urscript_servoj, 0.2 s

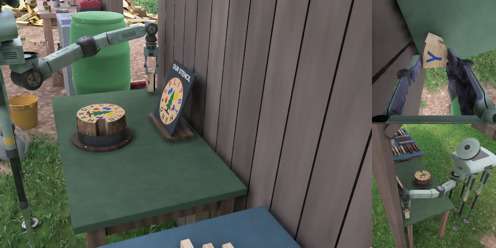R joints -30 104 85 42 84 103 99, 895 96 137, 0 0 -100, -93 38 0, 43. Torso joints 585. Base. Camera 177 -1756 775, 41 80 -44, 90 -44 4
servoj([-0.5185, 1.8171, 1.4866, 0.7273, 1.4678, 1.8059, 1.7272])
rq_move(164)
set_torso([0.585])
set_base([0.000, 0.000, 0.0000])

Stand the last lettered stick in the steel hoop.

servoj([-0.5719, 1.8468, 1.4480, 0.8969, 1.4277, 1.8326, 1.6674])
rq_move(176)
set_base([0.000, 0.000, 0.0001])
